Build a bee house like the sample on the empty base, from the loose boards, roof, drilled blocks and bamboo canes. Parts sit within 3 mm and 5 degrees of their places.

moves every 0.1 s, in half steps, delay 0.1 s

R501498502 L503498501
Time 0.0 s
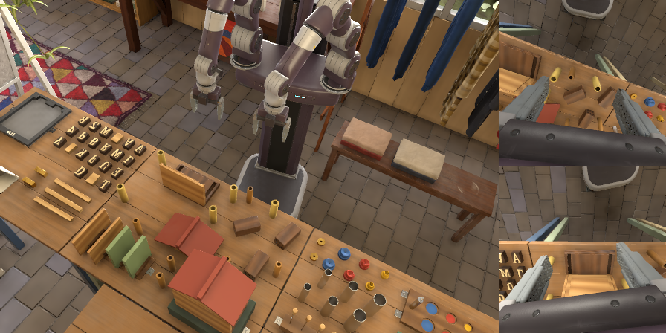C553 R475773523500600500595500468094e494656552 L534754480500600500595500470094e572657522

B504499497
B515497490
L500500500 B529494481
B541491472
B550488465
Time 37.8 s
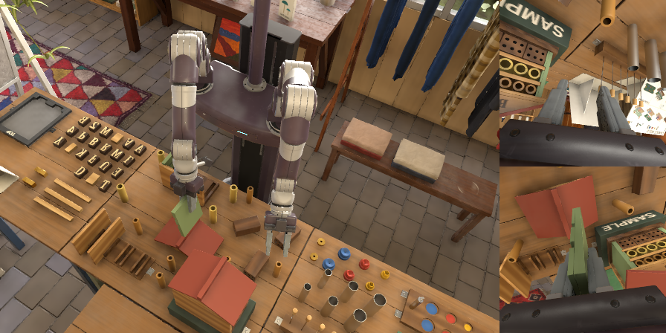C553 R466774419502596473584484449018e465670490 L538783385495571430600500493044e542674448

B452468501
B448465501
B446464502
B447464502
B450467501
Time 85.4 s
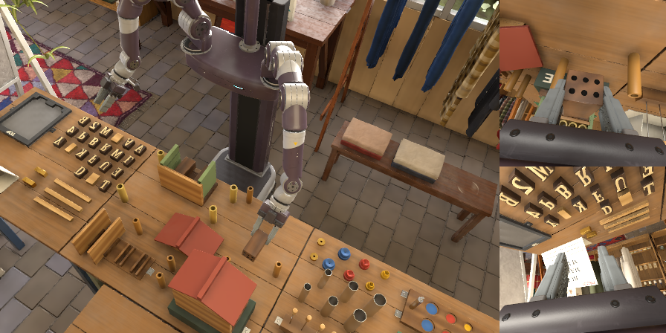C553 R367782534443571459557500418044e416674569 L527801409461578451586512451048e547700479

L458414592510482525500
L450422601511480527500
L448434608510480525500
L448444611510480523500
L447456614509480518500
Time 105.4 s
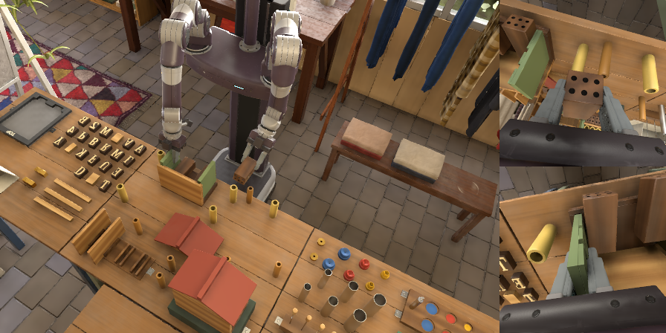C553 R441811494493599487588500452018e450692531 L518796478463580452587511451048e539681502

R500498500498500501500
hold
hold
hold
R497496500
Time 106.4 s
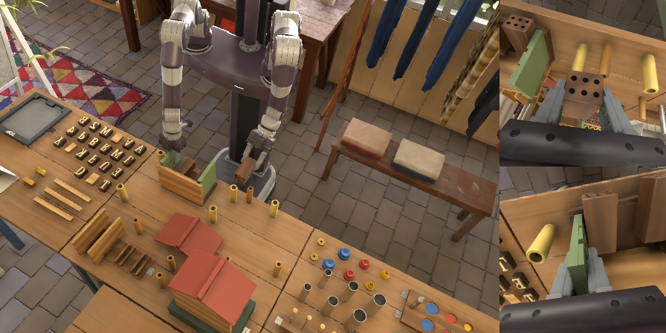C553 R441811493493599487588501453018e450692531 L518796478463580452587511451048e539681502

R497504500
R500504500500502500500
hold
R498502501
R500504503
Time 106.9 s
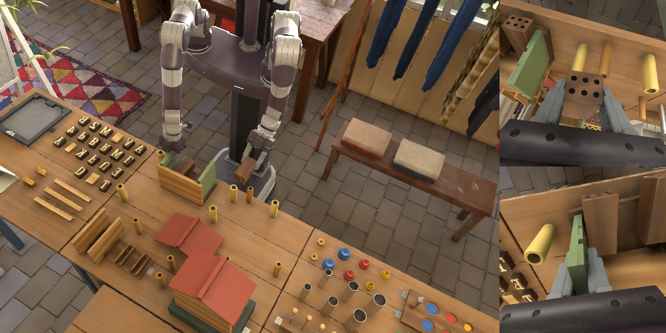C553 R441813493492599488588501453018e450694530 L518796478463580452587511451048e539681502

R500504503500500500500
hold
hold
hold
R498500501500500497500
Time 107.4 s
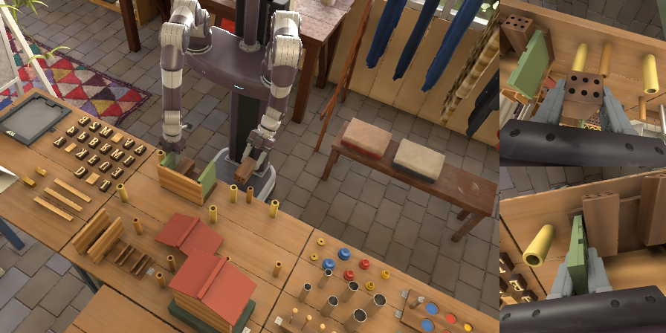C553 R441813493493599488588501453018e450694530 L518796478463580452587511451048e539681502

R497502500502500496526
hold
R500500503500500500500
hold
hold
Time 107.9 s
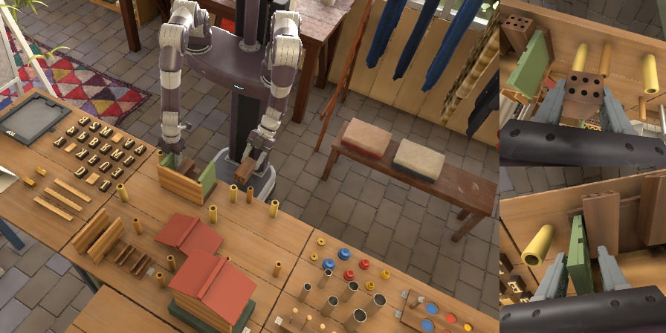C553 R441814493494599489588500453044e449695530 L518796478463580452587511451048e539681502

hold
R498472501
R498446501
R501420502
R510412500500498500500
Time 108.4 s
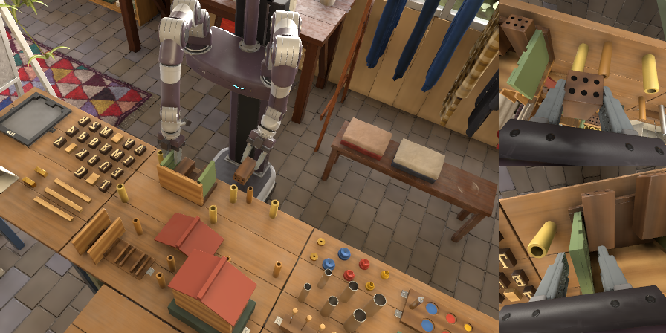C553 R441804493494599488588500453044e450687533 L518796478463580452587511451048e539681502

R543428484503496500500
R576452467504496499500
R603474456509498498500
R610486456512502498500
R594492464509502498500
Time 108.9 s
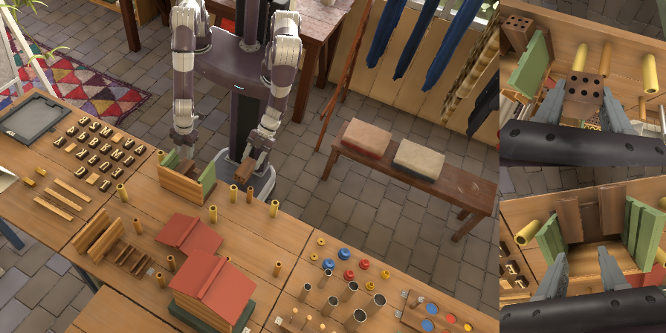C553 R460793484494600494589502454044e462683533 L518796478463580452587511451048e539681502

R568494474506502498500
R551498480
R543502484
R546504481
R548506480
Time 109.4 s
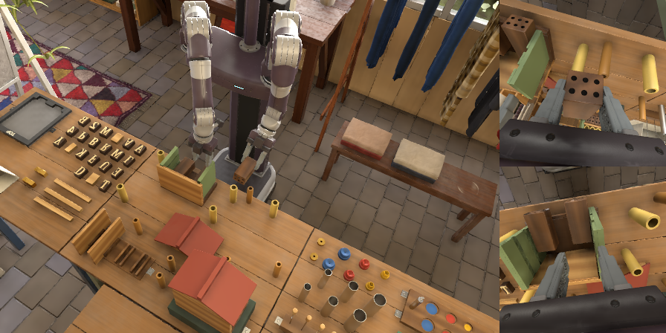C553 R475793477495600497588503453044e471689530 L518796478463580452587511451048e539681502

R533506489
hold
hold
hold
hold
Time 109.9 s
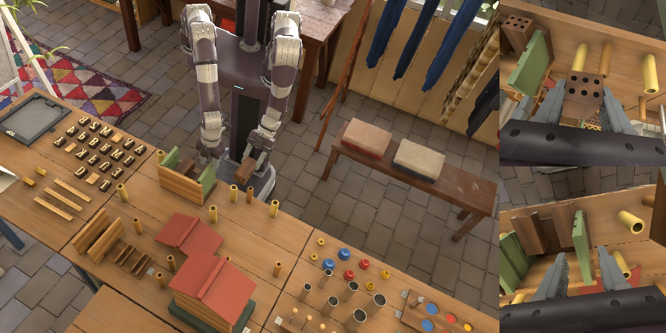C553 R479794476495600497588503453044e473691529 L518796478463580452587511451048e539681502

R497516502500498497500
R494536502
R494554502499500498500
R496562501
R497558502
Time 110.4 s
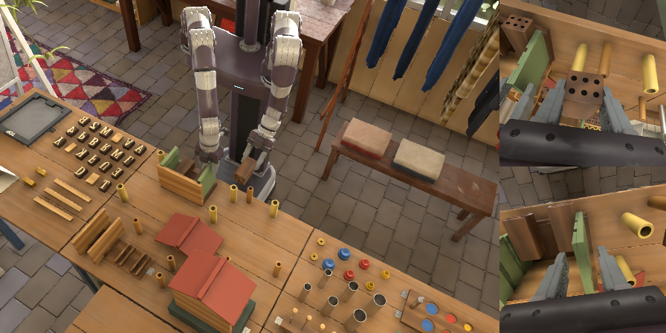C553 R478804475496600497589502454044e472698526 L518796478463580452587511451048e539681502

R498546501
R498526501
R498512504
R500502503499500498500
hold
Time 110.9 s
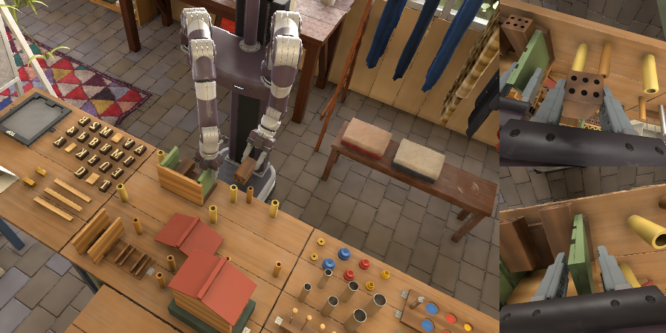C553 R478811475497600497589501454044e472704525 L518796478463580452587511451048e539681502

hold
R500498503500500500465
hold
hold
hold
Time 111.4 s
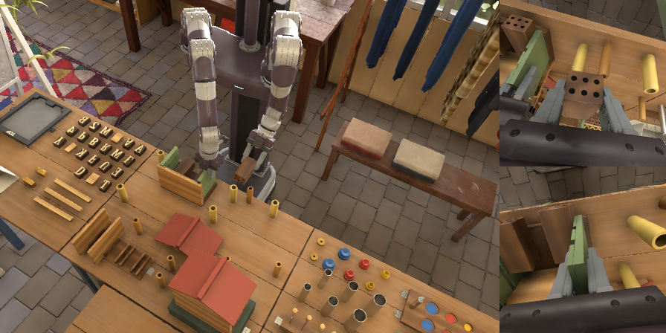C553 R478811475497600497589501454018e472704525 L518796478463580452587511451048e539681502

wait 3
R498494504497500500500
hold
R498494504497500500500
hold
R497496500
hold
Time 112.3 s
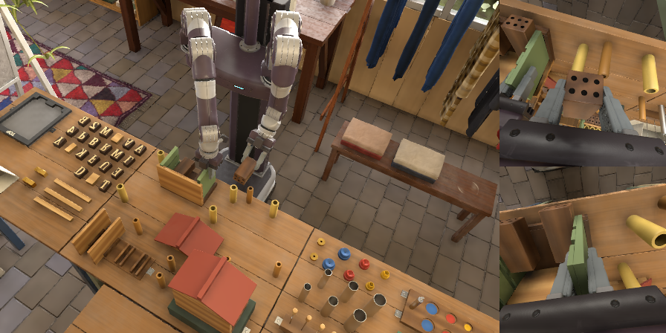C553 R478811476497600495589500454018e472703525 L518796478463580452587511451048e539681502

R496498498
R496498498496500501500
R499496498492500503500
R499494498491500505500
R498494497492500503500
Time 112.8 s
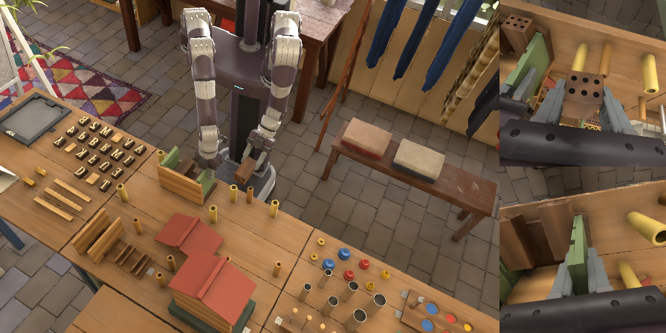C553 R477811474495600492589500454018e473702525 L518796478463580452587511451048e539681502

R497494500494500502500
R498496501496500501500
hold
hold
hold
R498500501
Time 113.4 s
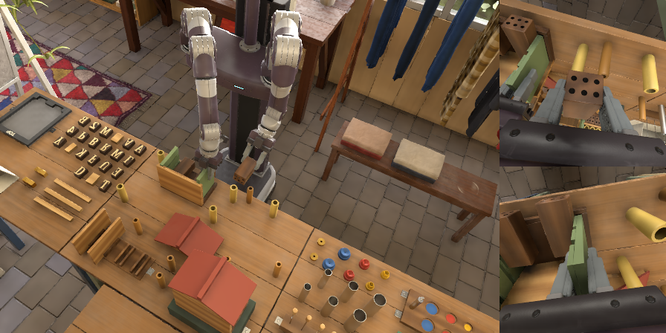C553 R477810474494599489588500453018e473701526 L518796478463580452587511451048e539681502

R498502501
R498504501
R500504500
R500502500
R500502500497502500500
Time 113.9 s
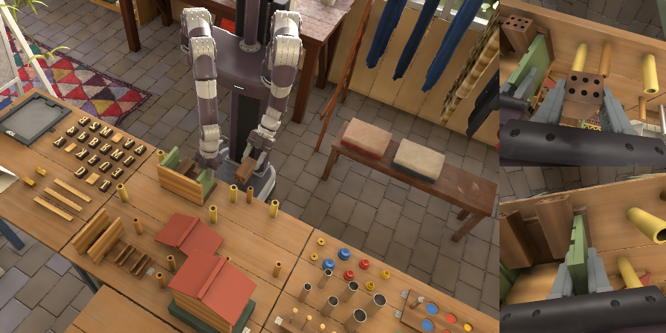C553 R477811474494599489588500453018e473703526 L518796478463580452587511451048e539681502

R498504501497500500500
R498504501
R498504501
R498506501500500500500
R498506501
